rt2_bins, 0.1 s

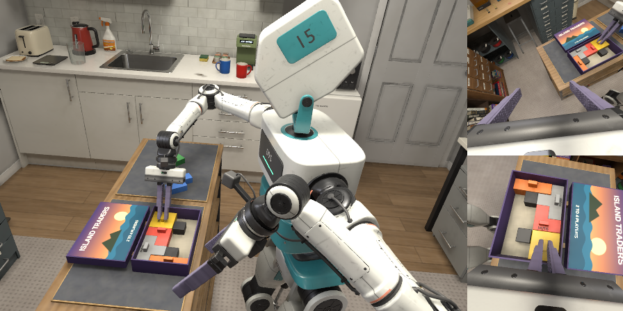R 453 -139 55, 12 42 -90, 96 -28 0, 11. L 386 313 301, 54 -24 -81, -55 -83 -13, 128. Base. Camera 441 796 854, -20 -83 -51, -98 20 5

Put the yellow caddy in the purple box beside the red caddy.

0 128 128 128 128 128 128 199 128 128 128 128 128 128 0 128 128 128
